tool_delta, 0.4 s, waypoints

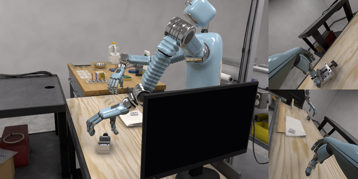R -97 466 1611, 12 99 10, -40 14 -90, 81, tips 16 40 127, 25 137 127, 6 138 127, -11 139 122, -28 141 106. L -120 471 960, 0 100 0, 100 0 1, 86, tips 16 -38 127, 25 -140 127, 6 -140 127, -11 -141 122, -28 -143 107. Camera 562, 1 27 96, 100 -3 0

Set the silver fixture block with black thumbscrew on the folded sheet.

R500500500500500500501t500500500i500500500m500500500r500500500l500501500 L501498573500500499501t500499500i500500500m500500500r500500500l500499500
